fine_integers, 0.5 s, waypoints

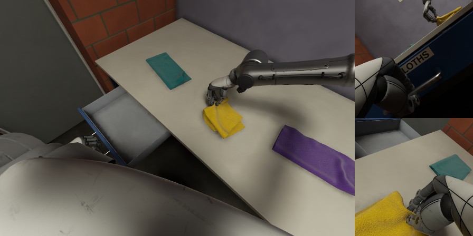R 575 19 886, -11 -17 -98, 16 97 -19, 0, tips 18 47 133, 26 64 136, 6 63 136, -11 56 131. L 222 504 717, 49 -21 -85, -78 33 -53, 0, tips 19 -50 131, 19 -59 135, 6 -54 133, -11 -57 131. Base. Head 22 58. Camera 117 28 1431, 49 20 -85, 37 -93 0
57540,1860,88581,-2620,-30195,2757,14,1805,4695,13293,2574,6396,13605,603,6264,13628,-1101,5600,13150,22158,50392,71714,-15209,23061,-6661,0,1866,-4968,13116,1850,-5910,13473,603,-5423,13274,-1138,-5693,13142,0,0,0,3836,10115

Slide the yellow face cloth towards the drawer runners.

61425,7870,86398,-2632,-30211,2895,13,1915,5948,12777,2271,5136,13138,609,5614,13328,-1102,5595,13151,22097,50427,71879,-15225,23039,-6661,0,2073,-7297,11893,2120,-4052,12653,620,-5069,13114,-1103,-5363,12984,1,3,0,3833,10114
